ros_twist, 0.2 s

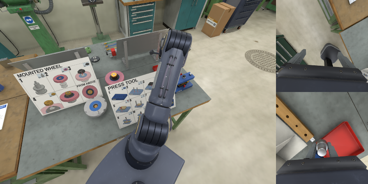R 287 -686 104, 0 0 -100, 43 -90 0, 38. L 359 478 327, 0 0 -100, 42 -91 0, 110. Base. Head -52 55. Camera 17 -58 739, 36 -45 -82, -78 -62 0

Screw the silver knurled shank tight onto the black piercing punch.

right_twist: {linear: {x: -0.199, y: -0.068, z: 0.099}, angular: {x: 0.00, y: 0.00, z: 0.00}}
right_gripper: {position: 0.000}
left_twist: {linear: {x: 0.000, y: 0.000, z: 0.000}, angular: {x: 0.00, y: 0.00, z: 0.00}}
left_gripper: {position: 0.110}
cmd_vel: {linear: {x: 0.000, y: 0.000}, angular: {z: 0.00}}
head: {pan: 0.00, tilt: 0.00}
